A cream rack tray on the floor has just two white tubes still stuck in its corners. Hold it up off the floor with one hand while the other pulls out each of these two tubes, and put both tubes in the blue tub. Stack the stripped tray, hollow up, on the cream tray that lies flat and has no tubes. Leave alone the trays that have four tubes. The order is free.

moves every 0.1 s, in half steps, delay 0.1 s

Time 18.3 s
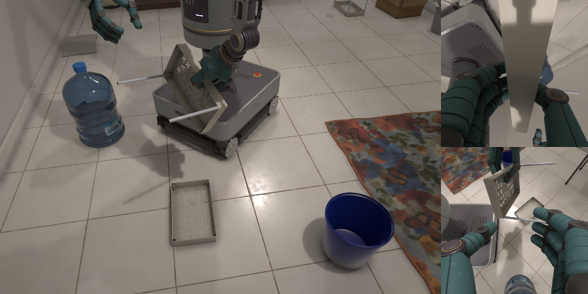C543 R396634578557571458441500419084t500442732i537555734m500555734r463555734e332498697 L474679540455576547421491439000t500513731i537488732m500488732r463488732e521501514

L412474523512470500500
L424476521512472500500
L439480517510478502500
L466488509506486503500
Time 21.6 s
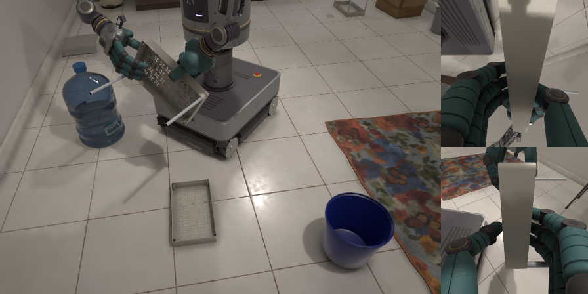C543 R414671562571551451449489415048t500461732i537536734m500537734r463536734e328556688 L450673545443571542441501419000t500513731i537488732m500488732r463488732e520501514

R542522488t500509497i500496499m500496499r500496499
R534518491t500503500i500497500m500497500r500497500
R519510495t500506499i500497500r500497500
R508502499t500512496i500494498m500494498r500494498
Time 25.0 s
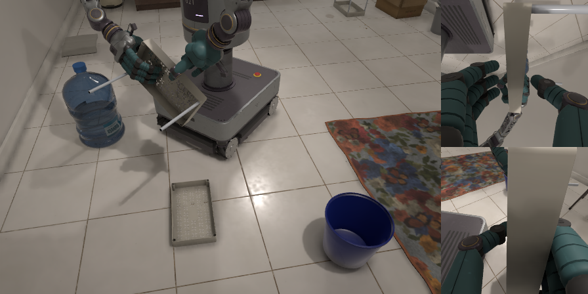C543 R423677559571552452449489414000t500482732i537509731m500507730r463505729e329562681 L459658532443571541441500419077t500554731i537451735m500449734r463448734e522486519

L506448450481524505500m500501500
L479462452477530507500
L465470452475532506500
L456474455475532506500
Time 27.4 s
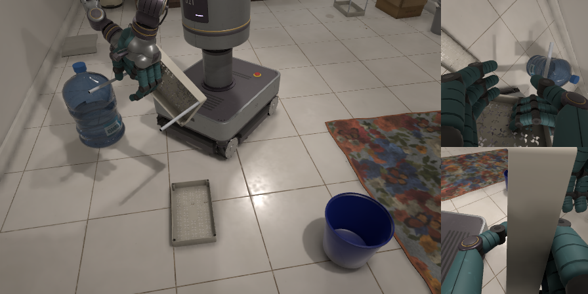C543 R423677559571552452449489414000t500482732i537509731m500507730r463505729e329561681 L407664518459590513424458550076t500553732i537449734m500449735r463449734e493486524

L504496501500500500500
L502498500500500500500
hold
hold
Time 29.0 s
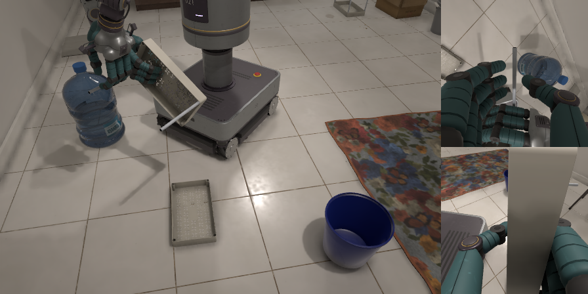C543 R423677559571552452449489414000t500482732i537509731m500507730r463505729e329561681 L380661531462591518425459552032t500530730i537469734m500470734r463469734e468486536

Lt500496499i500503499m500503499r500503499
Lt500506502i500500501m500498501r500499501
hold
Li500499501
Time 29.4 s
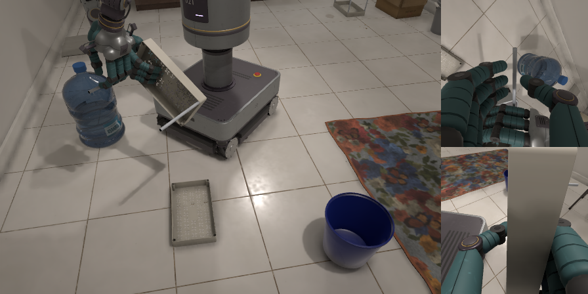C543 R423677559571552452449489414000t500482732i537509731m500507730r463505729e329561681 L380661530462591517425458552030t500530731i537471734m500471734r463471734e468486535

hold
hold
L495512503
L489528508
L484538512
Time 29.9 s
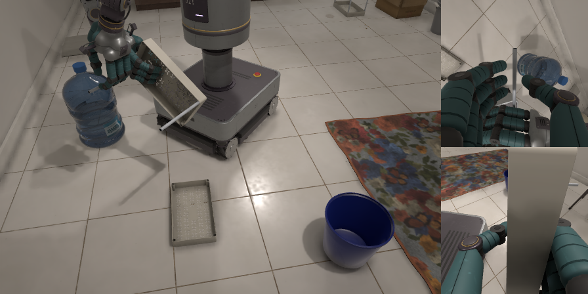C543 R423677559571552452449489414000t500482732i537509731m500507730r463505729e329561681 L379663531462591518425458552033t500532731i537470735m500471735r463470735e468486535

L482534509500500500500
L485528508
L489524506500500500500
L495512505
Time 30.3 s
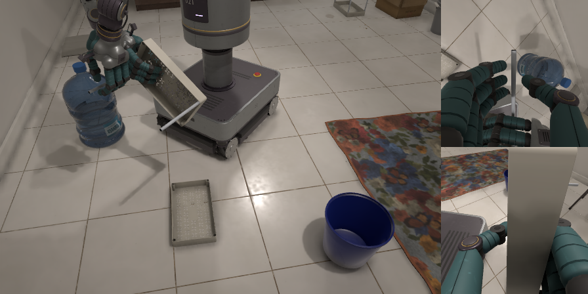C543 R423677559571552452449489414000t500482732i537509731m500507730r463505729e329561681 L375671533462591518425458552033t500532731i537470735m500471735r463470735e463494535

L500502502
hold
hold
L502496498
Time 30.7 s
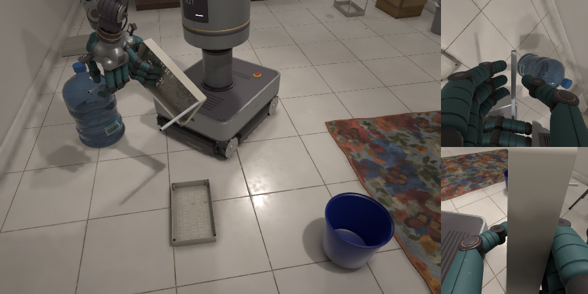C543 R423677559571552452449489414000t500482732i537509731m500507730r463505729e329561681 L375672533462591518425458552033t500532731i537470735m500471735r463470735e462496535

L503494496500502502500
hold
hold
hold
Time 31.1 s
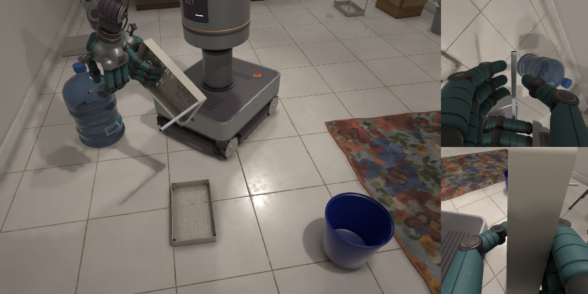C543 R423677559571552452449489414000t500482732i537509731m500507730r463505729e329561681 L375672533462591518426458553033t500532731i537470735m500471735r463470735e463496534

hold
Lt500486499i500511498m500511498r500511498
hold
Lt500486499i500511498m500511498r500511498
Lt500485497i500511497m500511497r500511497
Lt500487497i500511497m500511497r500511497
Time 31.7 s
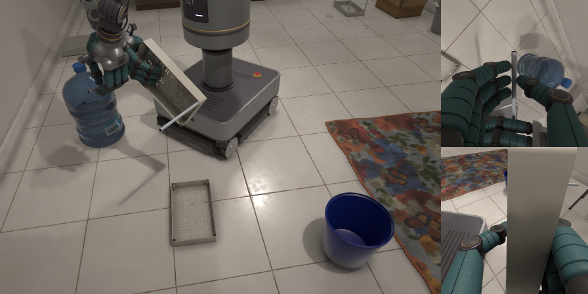C543 R423677559571552452449489414000t500482732i537509731m500507730r463505729e329561681 L375672533462591518426458553009t500519731i537481733m500481733r463481733e463496534

Lt500483495i500511497m500511497r500511497
Lt500482495
Lt500481493r500510496
Lt500479491i500510496
Lt500476489m500511496
Lt500475487
hold
L502496498
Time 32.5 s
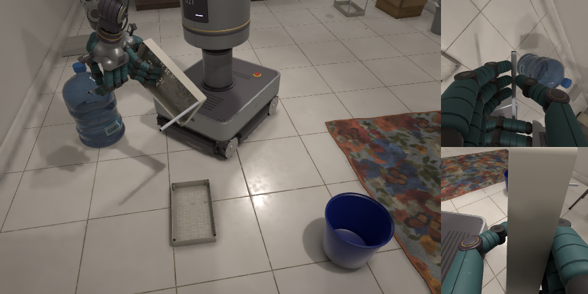C543 R423677559571552452449489414000t500482732i537509731m500507730r463505729e329562681 L375672533462590519426458553005t500516732i537482734m500482734r463482733e463496534

L505490493498496502500
L506484485495492505500
L507480483493492507500
Rt500507498i500495497m500496498r500498499 L507480483493492505500
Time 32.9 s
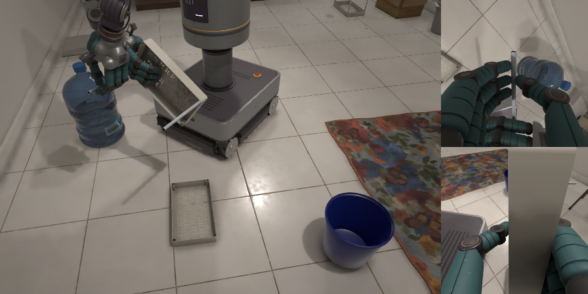C543 R423677559571552452450489414000t500482732i537508731m500507730r463506729e329561681 L376670530459590515425458551005t500515731i537482734m500482734r463482733e465495533

Rt500512497i500492496m500494498r500496499 L503480482493494505500
Rt500517495i500489494m500491496r500492497 L498482486495496505500t500485493
Rt500519494i500487494m500488495r500490497 L484480500491510505500t500480490
Rt500521492m500487494r500489496 L474478508489518504500t500476488
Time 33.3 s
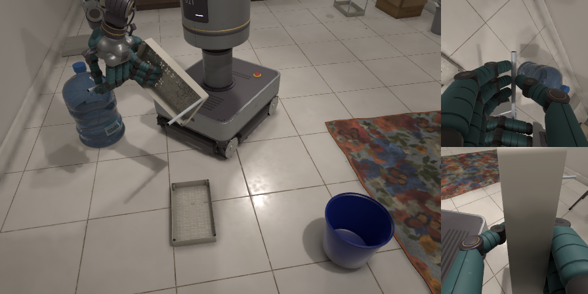C543 R422677558571552453451489414000t500482733i537507730m500508731r463510731e329561680 L376668528456589510425458550005t500516731i537482733m500482734r463482734e470493531

Rt500524489i500487494r500488495 L488488498496504501500t500475487
L515504480506484499500t500475486
L531514468514472498500
L533514469514472500500
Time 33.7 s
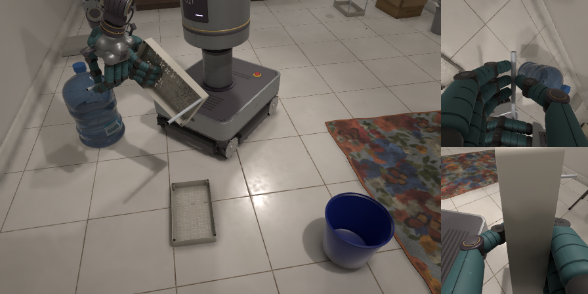C543 R422677558571552452451488414000t500483733i537506730m500508731r463510731e329561680 L376667528457590509424458549005t500515731i537481734m500481734r463481734e470492532

Rt500505497i500497499m500495498r500492497 L508500485502492502500
Rt500509495i500495498m500491496r500488495 L479482505490516502500
Rt500513492i500493497m500487494r500487494 L459472518483528504500
Rt500517490i500491495m500487493 L460474520485528504500
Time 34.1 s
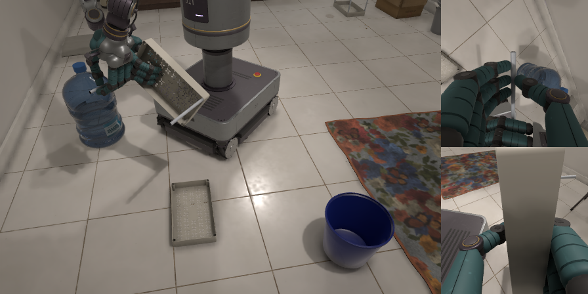C543 R422677558571552453452489413000t500482733i537507730m500508731r463510731e329561679 L376667527456589510424457549005t500514730i537481734m500481734r463481734e472493529

R507498507t500521488i500489494m500487493r500487493 L488490500496506501500
Rt500525488i500488494r500487494 L514504478506484499500
R511498506 L531514466512470498500
L533514467512472500500
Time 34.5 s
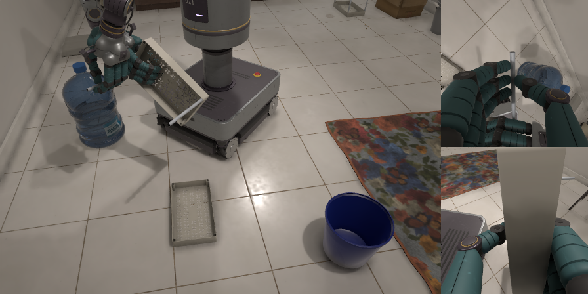C543 R422677558571552453451488414000t500482731i537505729m500507730r463509729e329561680 L376667528457590509424458549004t500513729i537480734m500480734r463481734e469492532

Rt500510499i500498500m500495499r500492499 L508500485502492502500
Rt500514498i500497499m500493498 L482484501491514503500
Ri500496498m500491497r500492499 L475482506490516502500
R505496507t500518494i500493496m500488494r500490497
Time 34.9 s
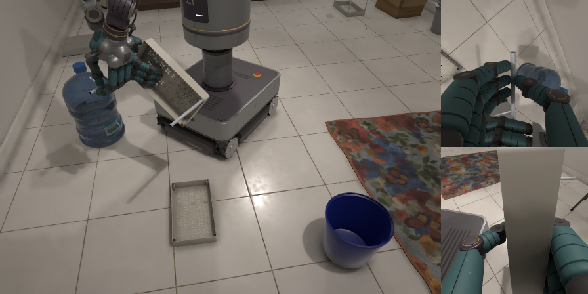C543 R422677558572552454452489413000t500482733i537507731m500508731r463510732e329561679 L376668527456589510423457548004t500513729i537480734m500480734r463480734e472493529

Rt500521491i500490495m500487494r500487495 L495494493
Rt500524488i500488494r500486494 L497494491
L495492493498502502500
L486486502494510501500
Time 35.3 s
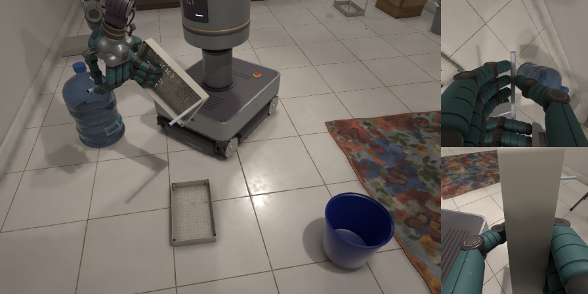C543 R422677558572552453452489413000t500483733i537507730m500509731r463510732e329561679 L376667527456589510424457549004t500513729i537480734m500480734r463480734e471493531

Rt500507495i500495497m500492496r500490495 L479482507491516503500
Rt500509493i500492496m500490495r500487494 L494490497498502502500
Rt500511492i500490495m500488494 L517502478506484499500
Rt500517490i500489494m500487493r500487493 L533510471512474498500
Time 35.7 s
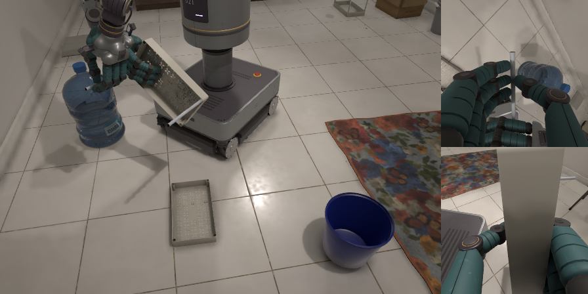C543 R422677558571552453451488414000t500481732i537506729m500507730r463509731e329560680 L375667528457590510426458552004t500513729i537480734m500480735r463481734e469492532

Rt500523488i500489494m500487493r500487493 L533510473512476498500
Rt500523490 L510500487502494500500
R503498505 L483486504491514503500
L465476515485526504500
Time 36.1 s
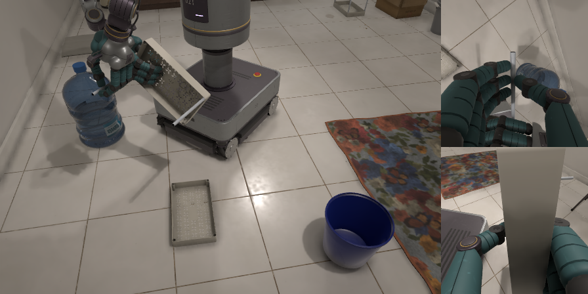C543 R423677558572552454452489413000t500480731i537504728m500506729r463507729e329561679 L378668526456589510421456543004t500513729i537480734m500480735r463480734e473493529

Rt500509499i500500501m500498499r500496499 L465474517485528504500
Rt500513499m500496499r500492499 L488488500496508501500
Rm500494498r500491498 L517504480506484499500
Rt500516496i500497498m500490496 L535516469514470498500
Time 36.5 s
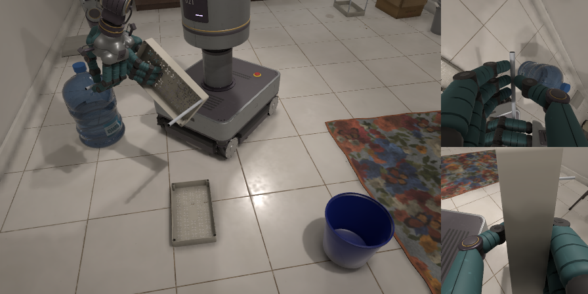C543 R422677558571552453451488414000t500482733i537507730m500508731r463510731e329561680 L375666528457590510426458553004t500513729i537479734m500480735r463481734e469491532

Rt500521492i500494496m500487494r500487494 L535514471512472498500
Rt500524488i500491495m500487493 L508500487502492500500
L480484513491516503500t500502502
Rt500506495i500493497m500495497r500497498 L462474526485530504500
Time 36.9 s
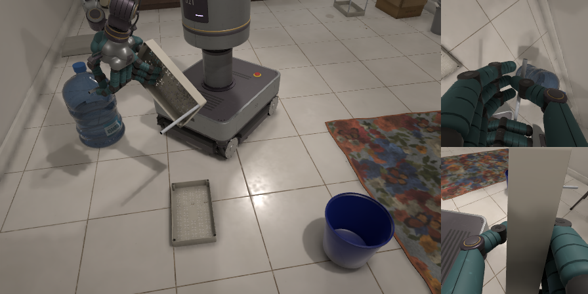C543 R423677559571552453450489414000t500483734i537510731m500508730r463506730e329561680 L378668524456589510421456542000t500504725i537492730m500482734r463492729e473493529

Rt500510493i500488495m500492496r500496497 L466476525486530502500
Rt500512492i500487494m500489495r500495497 L493492507496508499500
Rt500519490i500487494m500488494r500494497 L522510485509482497500
Rt500525487i500487493m500488494 L542520474514468498500
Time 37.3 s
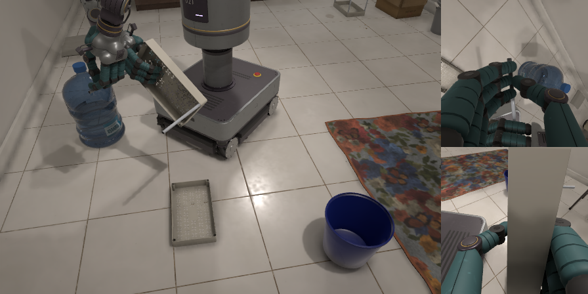C543 R423677559571552452450489414000t500480732i537507730m500506729r463505729e329561681 L375666526457590510425458551000t500508728i537493729m500485733r463493729e469491532

Rt500524489i500487493m500488494r500493497 L540518476514470498500r500502499
R502496500 L511500496504494501500r500503499
L480484511493516503500
L476482514490518502500
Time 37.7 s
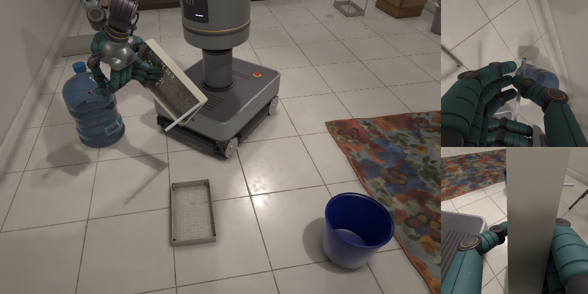C543 R423677559571552452449489414000t500480732i537506729m500506729r463505729e329562681 L378668524456589510421456542000t500508728i537493729m500485733r463495728e473494529

hold
R502496500
hold
hold
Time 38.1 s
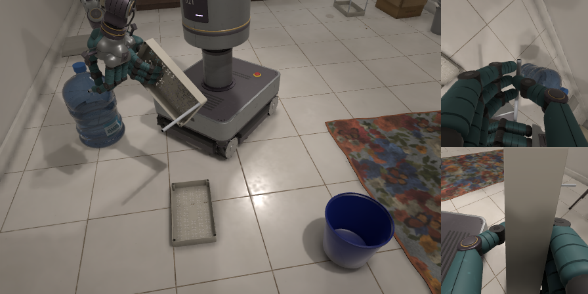C543 R423677559571552452449489415000t500480732i537506729m500505729r463505729e329562681 L376667525456589509423457548000t500508728i537493729m500485733r463496728e471492531

hold
hold
L502498502
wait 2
L502496500
hold
Lt500516504i500486505m500494501r500483506
Lt500522504i500480505m500488501r500477506
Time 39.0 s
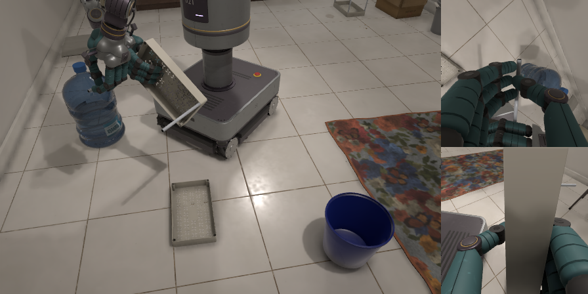C543 R423677559571552452449489414000t500480732i537506729m500505729r463505729e329562681 L376667525456589509423457548000t500508728i537493729m500485733r463496728e471492530

Lt500521503i500476504m500482501r500475505
Lt500522502i500480502m500481501r500478502
Lr500486501
hold
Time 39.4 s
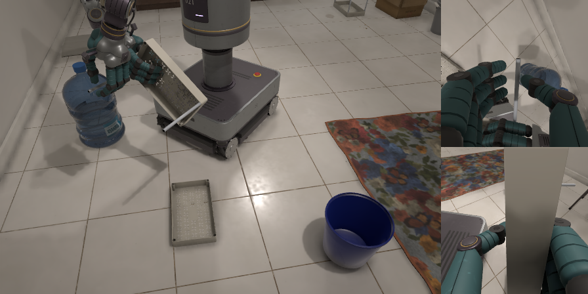C543 R423677559571552452449489414000t500480732i537506729m500505729r463505729e329562681 L376667525456589509423457548038t500533732i537467735m500466734r463467734e471492530

Lt500505500i500497500
hold
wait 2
L508484499
L521462497500502498500
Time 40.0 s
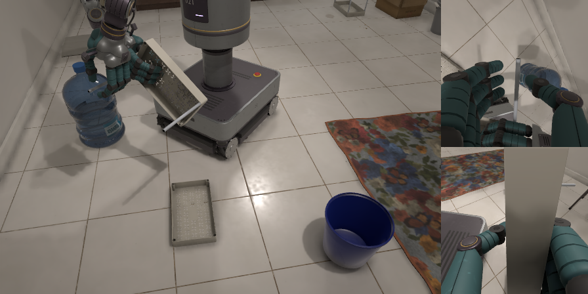C543 R423677559571552452449489414000t500480732i537506729m500505729r463505729e329561681 L376667525456589509423457548050t500540732i537462735m500462735r463462735e471492530

L542450490500504498500
L563454487502506498500
L584474483502508498500
L594494480502508498500
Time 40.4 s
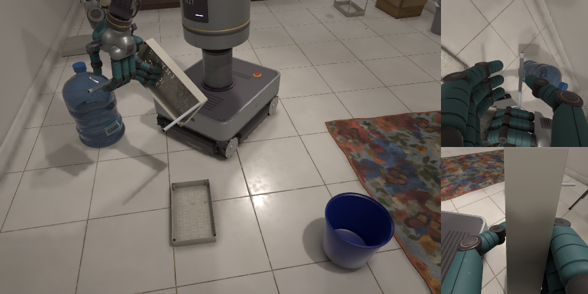C543 R423677559571552452449489414000t500480732i537506729m500505729r463505729e329562681 L386658523457590511424458550050t500540732i537462735m500462735r463462735e477484531

L594508482502508498500
L583512484502506498500
L558506489502504498500
L529502496
